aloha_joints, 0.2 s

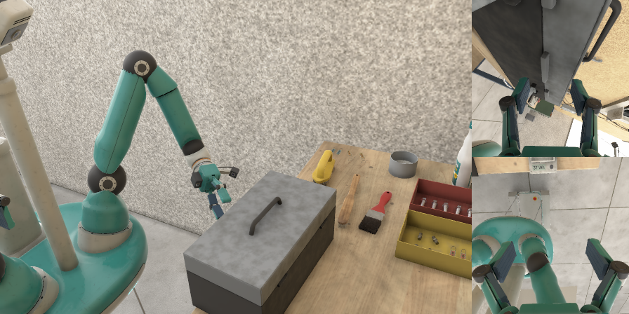R joints -19 -1 73 -21 114 12, 330 -267 432, 0 0 -100, 0 -100 0, 96. L joints 48 7 143 85 58 -62, 403 275 153, 76 -56 -32, 37 -2 93, 59. Torso joints 582. Camera 919 -451 828, -46 73 -51, 86 50 -7
[0.845, 0.127, 2.496, 1.480, 1.019, -1.086, 0.62, -0.337, -0.026, 1.272, -0.362, 1.991, 0.204, 1.00, 0.582]

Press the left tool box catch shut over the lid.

[1.015, 0.150, 2.498, 1.391, 1.078, -1.148, 0.53, -0.338, -0.024, 1.270, -0.362, 1.991, 0.205, 1.00, 0.581]
